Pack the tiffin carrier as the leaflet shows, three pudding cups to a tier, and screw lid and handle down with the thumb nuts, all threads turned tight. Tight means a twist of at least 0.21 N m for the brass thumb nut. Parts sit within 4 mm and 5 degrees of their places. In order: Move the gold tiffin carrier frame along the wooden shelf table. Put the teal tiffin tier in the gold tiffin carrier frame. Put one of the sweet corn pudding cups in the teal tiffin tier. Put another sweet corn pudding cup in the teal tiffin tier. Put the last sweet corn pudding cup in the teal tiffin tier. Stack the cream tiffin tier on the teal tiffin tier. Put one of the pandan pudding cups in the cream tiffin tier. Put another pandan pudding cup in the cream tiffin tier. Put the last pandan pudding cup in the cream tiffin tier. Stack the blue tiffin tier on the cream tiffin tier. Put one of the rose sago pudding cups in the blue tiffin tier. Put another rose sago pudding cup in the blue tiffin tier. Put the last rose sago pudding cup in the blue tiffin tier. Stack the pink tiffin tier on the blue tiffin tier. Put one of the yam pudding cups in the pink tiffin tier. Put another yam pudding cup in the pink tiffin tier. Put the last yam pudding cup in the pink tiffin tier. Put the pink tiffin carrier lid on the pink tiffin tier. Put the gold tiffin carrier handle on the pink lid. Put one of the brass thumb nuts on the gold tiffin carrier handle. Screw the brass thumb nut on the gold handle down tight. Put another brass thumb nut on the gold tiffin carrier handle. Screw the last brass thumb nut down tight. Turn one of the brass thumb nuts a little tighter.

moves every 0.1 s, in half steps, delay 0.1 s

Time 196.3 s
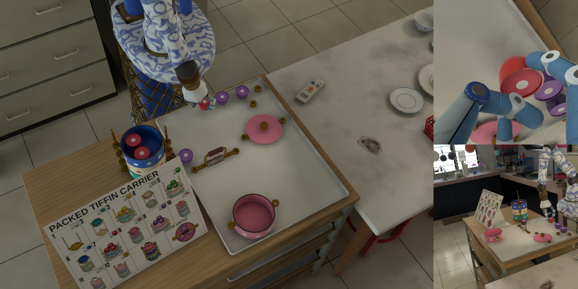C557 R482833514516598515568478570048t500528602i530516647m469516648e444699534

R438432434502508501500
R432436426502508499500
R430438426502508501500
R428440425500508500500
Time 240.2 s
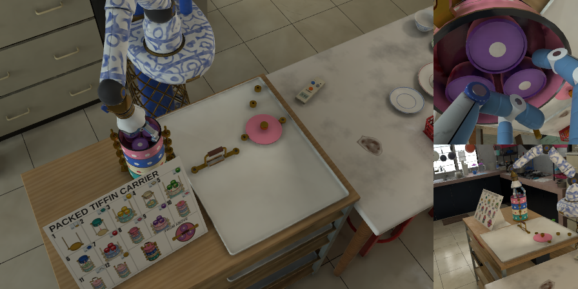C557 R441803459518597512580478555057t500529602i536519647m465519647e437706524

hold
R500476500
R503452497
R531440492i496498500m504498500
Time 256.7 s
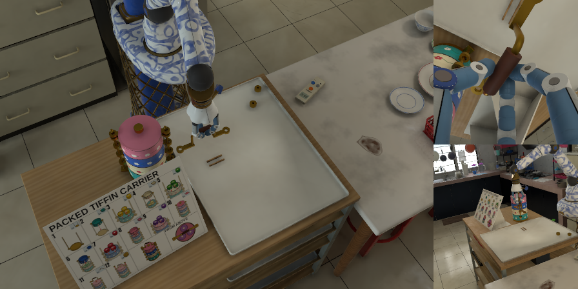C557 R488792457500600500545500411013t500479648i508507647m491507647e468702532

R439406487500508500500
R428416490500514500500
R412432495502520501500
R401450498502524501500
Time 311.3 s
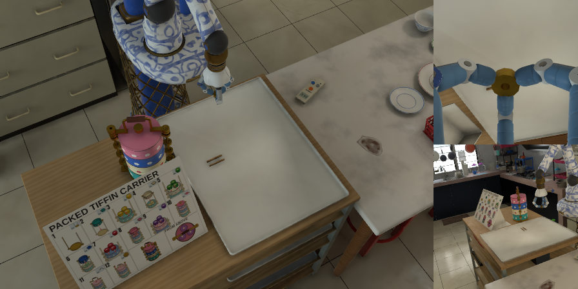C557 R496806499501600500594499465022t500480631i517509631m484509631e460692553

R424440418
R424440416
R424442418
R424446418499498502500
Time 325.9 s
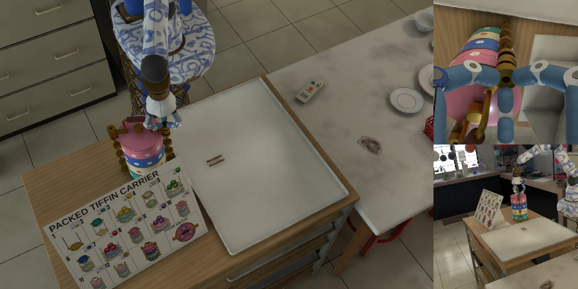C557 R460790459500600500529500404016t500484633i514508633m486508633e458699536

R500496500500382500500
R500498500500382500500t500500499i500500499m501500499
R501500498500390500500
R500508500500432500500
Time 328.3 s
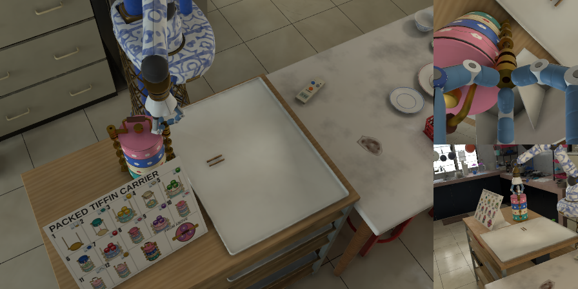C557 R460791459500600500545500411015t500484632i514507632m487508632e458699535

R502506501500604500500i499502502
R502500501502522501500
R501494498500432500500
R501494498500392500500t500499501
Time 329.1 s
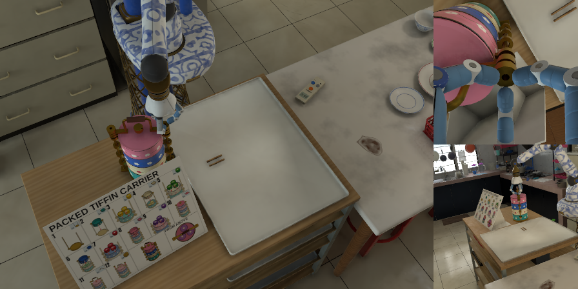C557 R460790459500600500592500460016t500484633i514508633m486508633e454698536

R500514500500484500500
R500512500500546500500
R500510500500594500500i500500501
R502508501500616500500t500499501m499500501
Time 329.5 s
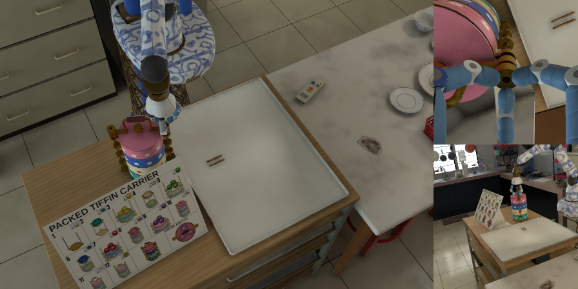C557 R460791459500600500579500439015t500485632i514507632m487508632e455698535

R502508501502622501500
R500508500502622499500t500499502i499501502
R500506500501604498500m499500502
R500500500500522500500
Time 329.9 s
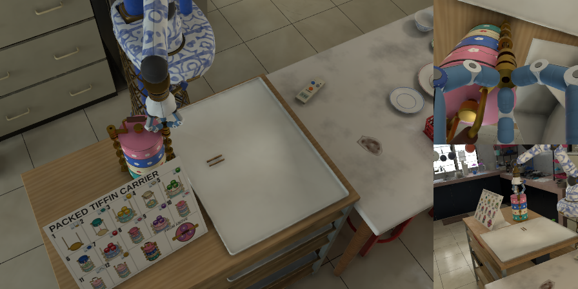C557 R460791459500600500507500400015t500484632i514507632m486508632e459699536

R500494500499434502500t500499502i500502502
R500494500500392500500
R500496500500382500500i501500500
R500498500500382500500t500500499m500500499
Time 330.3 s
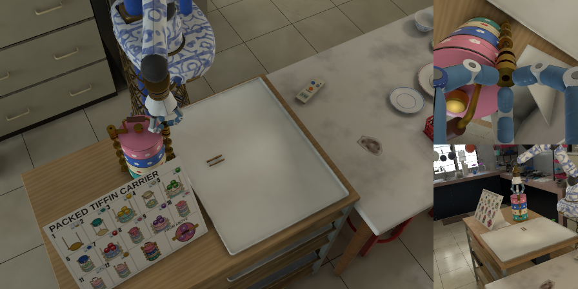C557 R460790459500600500559500419017t500484634i513509634m486508633e457698536

R500498500500390500500i500499499
R500498500500432500500
R500500500500476500500
hold
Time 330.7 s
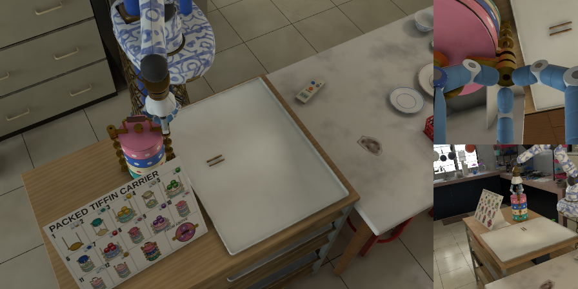C557 R460790459500600500596500471016t500484633i514508633m486508633e454698536

hold
R500508500
R500516500500510500500
R500512500500550500500
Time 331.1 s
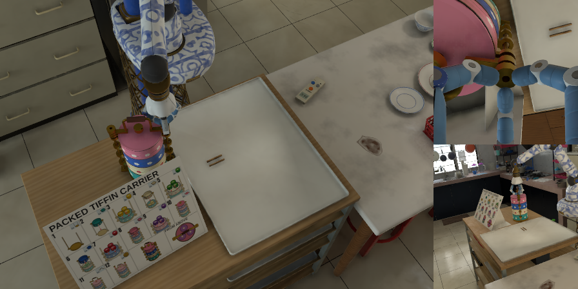C557 R460791459500600500595500468016t500484632i514508632m486508632e454698535

R500510500500594500500t500500501m500500501e521502500
R500508500502614501500
R500508500502620501500i500501501
R500508500500620500500
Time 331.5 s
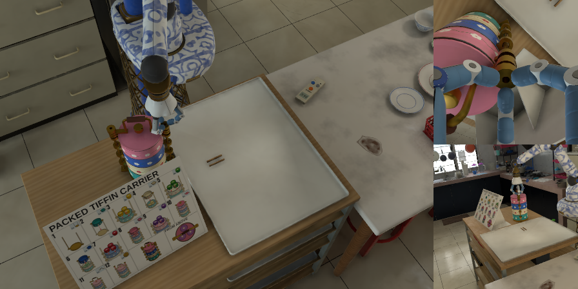C557 R460791459500600500554500416015t500484632i514507632m486508632e457699535

R500508500500604500500
R500500500500522500500t500500502i500502502
R500494500500432500500
R498494499500390500500
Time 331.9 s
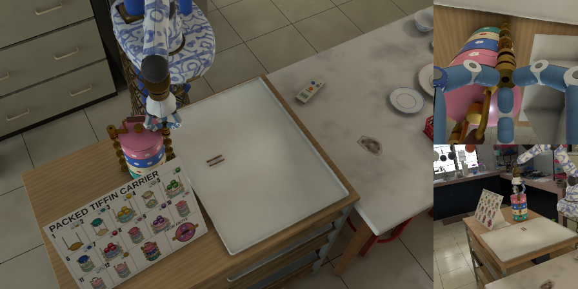C557 R460790459500600500529500404016t500484633i514509633m486508633e458699536

R500496500500382500500i500499500
R500498500500382500500t500500499i500499499
R500500500500390500500
R500508500500432500500
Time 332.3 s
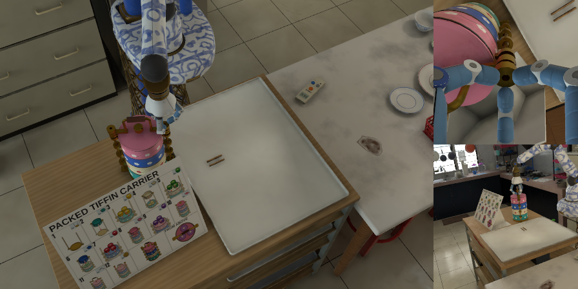C557 R460790459500600500592500461016t500484633i514508633m486508633e455698536

R500514500500486500500
R500510500500546500500
R500510500502594501500
R500510500502616501500t500499501
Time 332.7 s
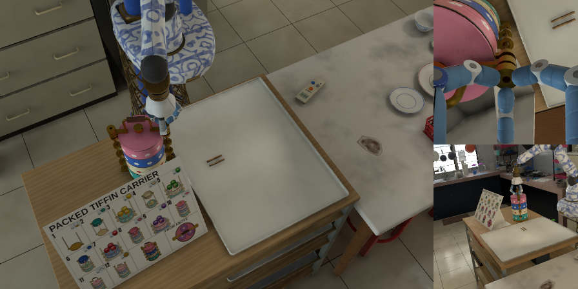C557 R460791459500600500579500439015t500485632i514508632m487508632e456698535

R500508500500620500500
R500508500500622500500
R502508501502604499500
R502500501502522501500t500499502i499501502
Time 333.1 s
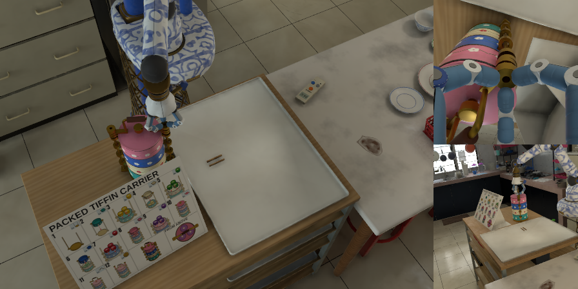C557 R460791459500600500507500400015t500484632i514507632m487508632e459699535

R500494500500432500500m499501502
R500492500500392500500i500501501
R500496500500384500500m500501500
R500498500500382500500t500500499i500500499m500500499
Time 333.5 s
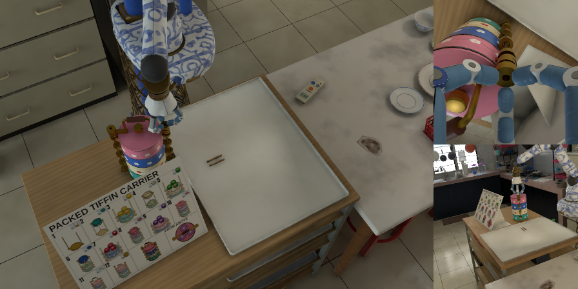C557 R460790459500600500558500419017t500483634i513508633m486508633e457698536

R498500499500388500500t500501499
R500508500500430500500
R500516500500484500500
R500512500500548500500
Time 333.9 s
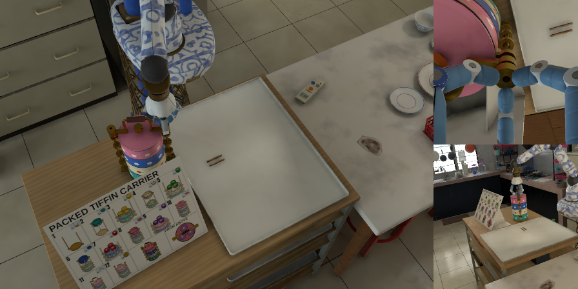C557 R460791459500600500595500469016t500485632i514508632m486508632e454698535

R500510500500596500500
R500508500500616500500t500499501e525504501
R500508500500620500500i500500501m500499501
R500508500502620501500
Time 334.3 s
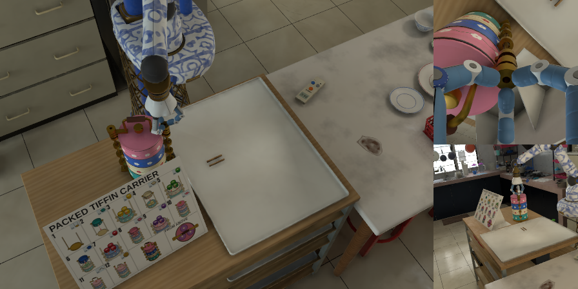C557 R460791459500600500545500411015t500484632i514508632m486508632e458699536

R500506500502604499500t500499502i500500502m500499502
R500500500500522500500m499499502
R500494500500432500500i500501502
R500494500500392500500
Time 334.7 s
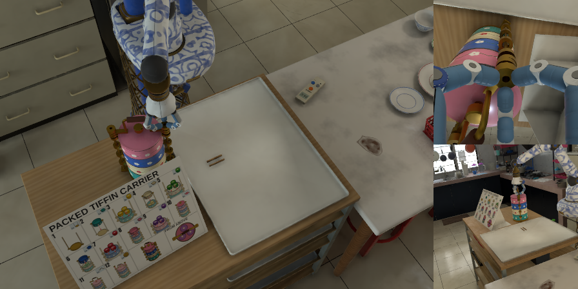C557 R460791459500600500519500402015t500484633i513508633m486507633e460699536

R500496500500382500500m500501500
R500498500500382500500t500500499i500500499
R500500500500390500500m500501499
R500508500500432500500
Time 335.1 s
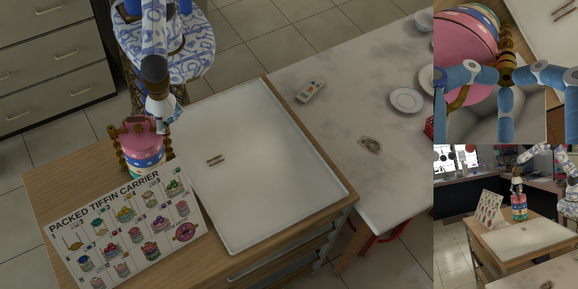C557 R460790459500600500592500461016t500484633i514508633m486508633e455699536

R502514501500484500500
R500510500500546500500
R500510500500596500500t500500501
R500508500500616500500m500500501
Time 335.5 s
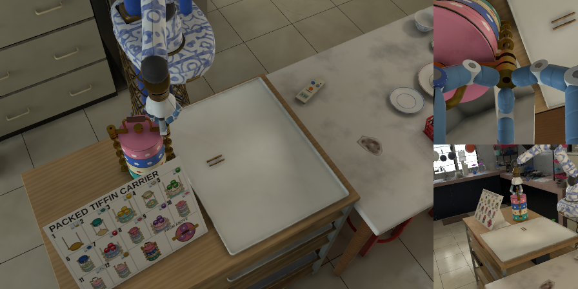C557 R460791459500600500579500439016t500484632i514507632m486508632e456699535

R500508500500620500500
R500508500501622498500i500501502
R501506498502606499500t500500502m499500502
R501500498502522501500
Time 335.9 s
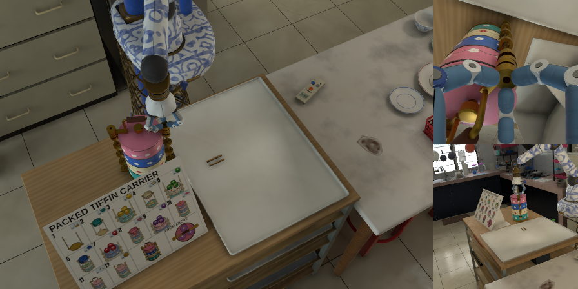C557 R460791459500600500514500401015t500484632i514507632m487508632e459699536

R501494498500432500500i500502502
R500494500498392499500
R499496502498384499500i501500500
R500498500499382502500t500500499i500499499m500500499
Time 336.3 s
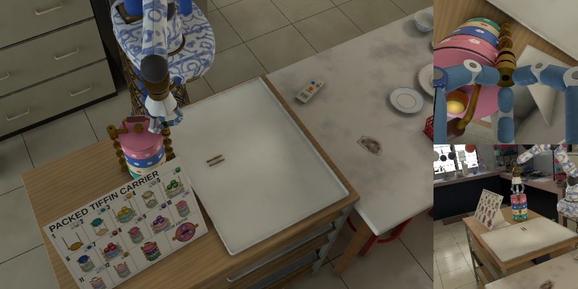C557 R460790459500600500567500426016t500484634i514509634m486508634e456698536

R500500500499390502500
R498508499500432500500
R500514500500484500500
R500510500500546500500
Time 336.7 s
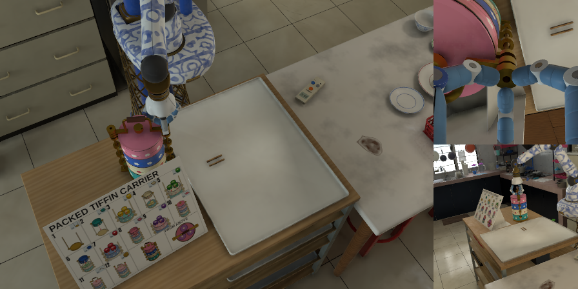C557 R460791459500600500595500468016t500484632i514507632m486508632e454698535

R500510500502594501500
R500508500502616499500i500501501m500500501e526504497
R500508500501620498500t500499501
R500508500500622500500
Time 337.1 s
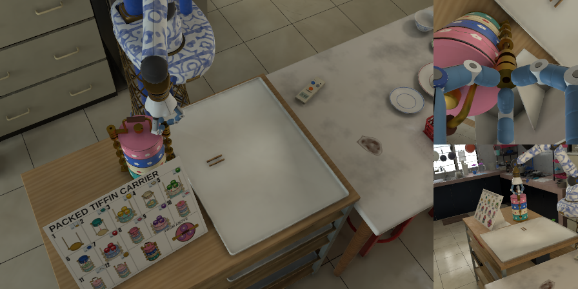C557 R460791459500600500545500411015t500485632i514507632m486508632e459699536

R500506500502604501500t500499502i500502502
R500500500502522501500m500500502
R500492500500432500500
R500492500500392500500i500502502
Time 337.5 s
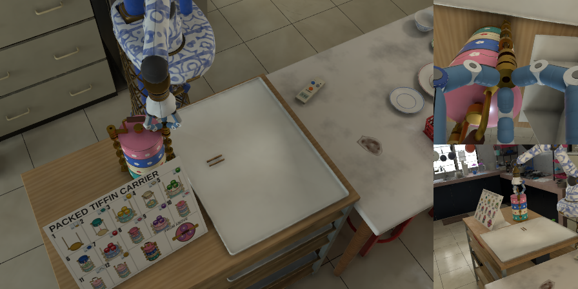C557 R460790459500600500529500404016t500484633i514508633m486508633e459699536

R500496500500384500500i500501500
R501500498500382500500t500500499i500499499m500500499
R500500500500390500500
R500500500500432500500
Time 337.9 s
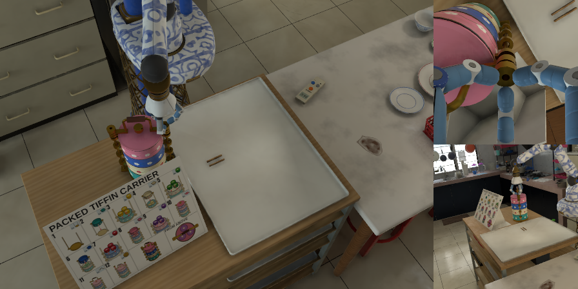C557 R460790459500600500592500461016t500484633i514508633m486508633e456698536

R500500500498476499500
R500500500
hold
hold
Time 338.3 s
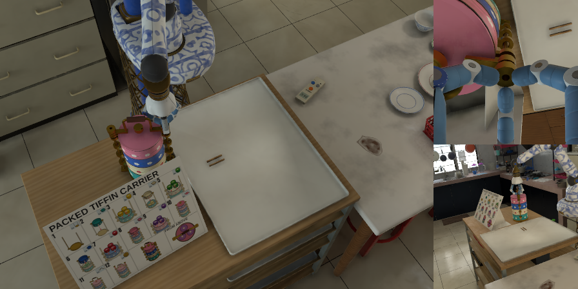C557 R460790459500600500596500471016t500484633i514508633m486508633e455698536

hold
R500508500
R500514500500508500500
R500510500502550501500
R500508500502594501500
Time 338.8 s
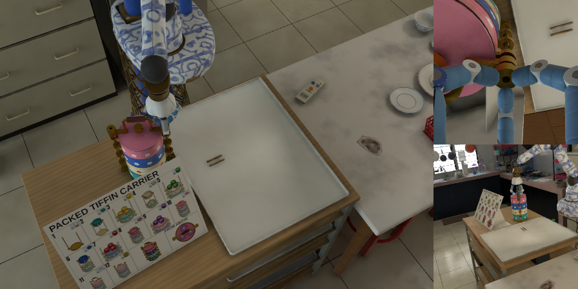C557 R460791459500600500593500463015t500484632i514507632m487508632e456699535

R500508500500614500500t500500501i500501501
R500508500500620500500
R500508500502620499500m499500501
R500506500502604499500t500500502m499499502
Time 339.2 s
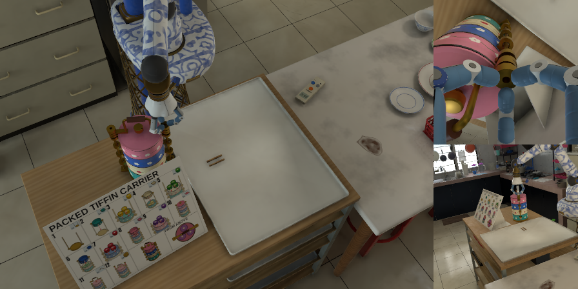C557 R460791459500600500534500406015t500484632i514507632m487508632e459699535

R500500500500520500500i500502502
R500492500500430500500t500499502m498499502
R500492500500390500500
R501496498498382499500i500499500m500501500
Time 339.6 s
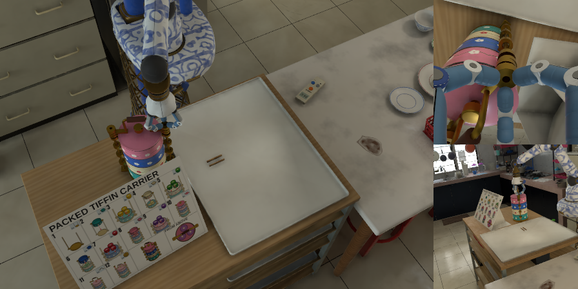C557 R460790459500600500540500408016t500484634i514509633m486507633e458699536

R500500500498382499500t500500499i500499499m501501499
R500500500499390502500
R500508500499432502500
R500514500500486500500
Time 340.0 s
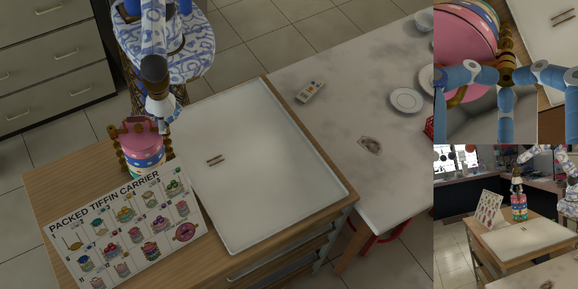C557 R460790459500600500594500466016t500484633i514508633m486508633e455698535

R500510500500546500500
R500508500500594500500
R500508500501616498500
R500508500502620499500m499499501
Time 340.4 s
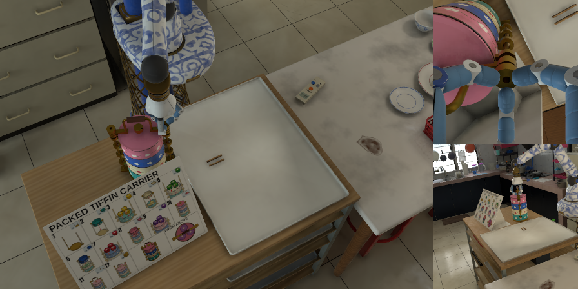C557 R460791459500600499572500431015t500484632i514507632m487508632e457699536

R500508500502622499500i500501501e528506498
R500506500502606501500t500499502e525504499
R500500500500520500500i499501502m498499502
R500492500500432500500
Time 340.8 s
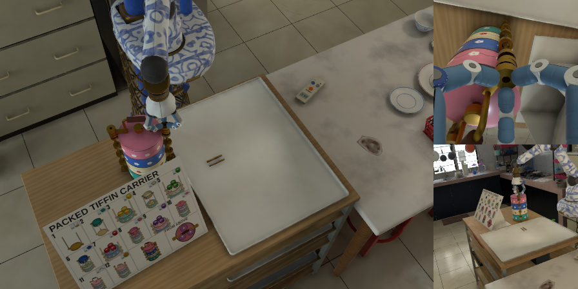C557 R460791459500600500505500400015t500484632i514508632m487508632e460699536

R500492500500392500500
R500496500500382500500m500501500
R500498500498382499500t500500499i500500499m501501499
R500500500498390499500
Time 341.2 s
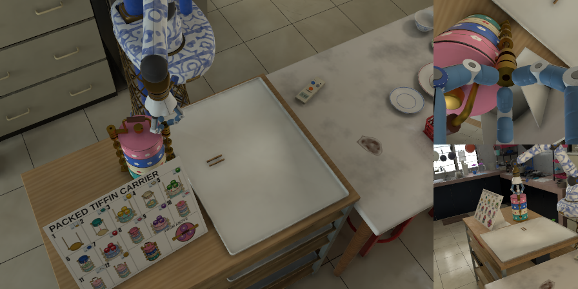C557 R460790459500600500575500434016t500483634i513508634m485508633e456698536

R500508500500432500500
R500514500499484502500
R500512500500546500500
R500508500500596500500t500500501
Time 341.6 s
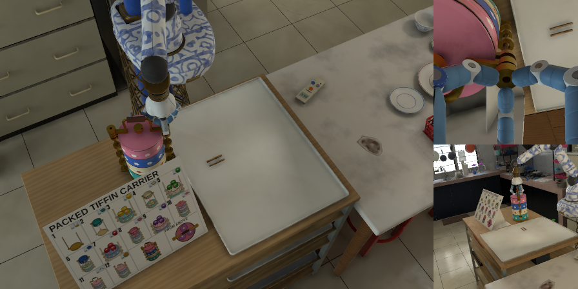C557 R460791459500600500593500464015t500484632i513508632m487508632e456698535

R500508500502616501500t500500501i501500501
R500508500502620499500
R500508500501622498500m499499501
R502506501500606500500t500500502i500501502m499499502
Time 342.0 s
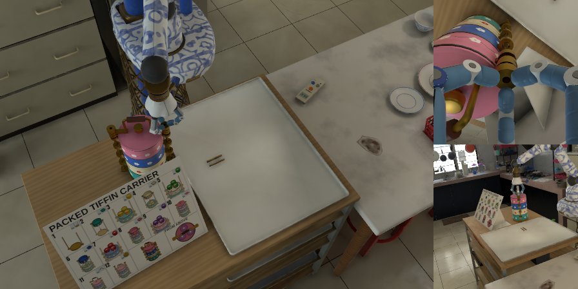C557 R460791459500600500535500406015t500484632i514507632m487508632e459699535

R502500501500522500500m498499502
R501492498500432500500
R498492499500392500500i501501501
R498496499500384500500m500501500
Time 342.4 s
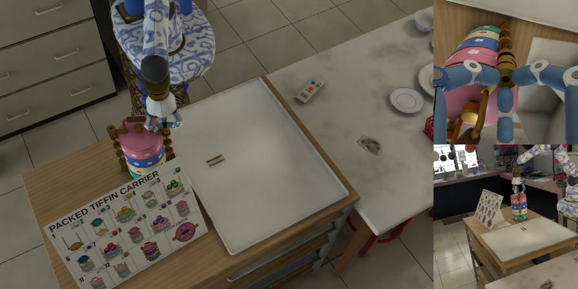C557 R460790459500600500539500408016t500484633i514508633m486507633e458698536

R500498500500382500500t500500499i500500499
R500500500499390502500
R500508500499432502500
R502514501500484500500
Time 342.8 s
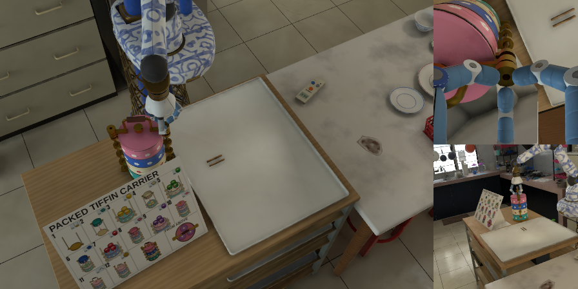C557 R460790459500600500594500466016t500484633i514508633m486508633e455698535

R500512500500546500500
R499508502500596500500
R500508500501616498500m500500501
R500508500501620498500t500499501e525506499
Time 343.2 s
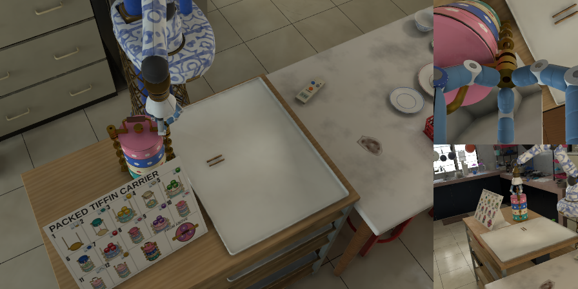C557 R460791459500600499572500430015t500485632i514507632m486508632e457699535

R502508501502622499500i500501501
R502506501502604501500
R502500501502520501500t500499502i500501502
R502492501500432500500i500502502m499499502
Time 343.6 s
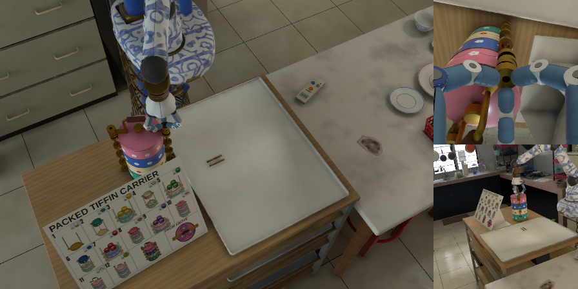C557 R460791459500600500506500400015t500484632i514507632m487508632e461699535

R500492500498392499500
R498496499500384500500m499500500
R500498500500382500500t500500499i500499499m500500499
R500500500500390500500
